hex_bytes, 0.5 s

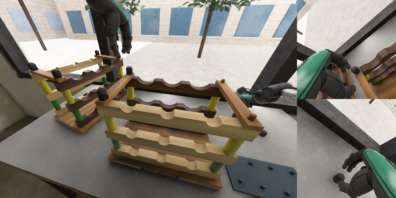R 518 397 461, 0 100 0, 29 0 96, 29, tips 16 27 123, 23 70 125, 6 71 125, -10 40 65, -22 40 59. L -86 62 364, 0 100 0, -31 0 -95, 40, tips 15 -19 124, 23 -74 125, 6 -74 125, -10 -40 66, -22 -39 59. Base. Head -1 20. Camera 1203, 0 56 83, 100 0 0

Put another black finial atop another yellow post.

8048028FE800800800A777F98058017F97EF8077FD7EF80780A8008007FD7FD7FF80080080080080080095A800800800800800800800800800800800800800800800800800800800800
